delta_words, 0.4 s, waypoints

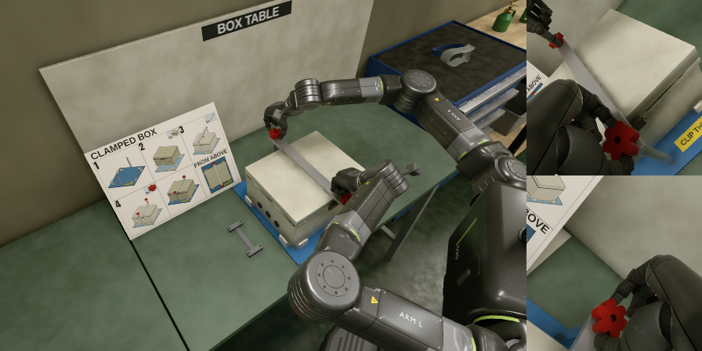R 47 747 853, 0 100 0, -69 0 73, 21, tips 15 22 124, 15 73 125, 6 44 74, -10 40 66, -21 39 60. L 244 747 581, 0 100 0, 38 0 -92, 20, tips 15 -24 125, 15 -73 126, 6 -43 74, -10 -40 66, -21 -39 60. Base. Camera 943, 1 75 66, 100 -1 0

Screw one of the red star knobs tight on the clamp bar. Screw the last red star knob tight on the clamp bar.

R right 0 cw 1 close 18t503531490i504469490m500500495r500500495l501501495 L right 0 cw 1 close 17t503470489i505535488m500500496r500500496l501499496 B500500500
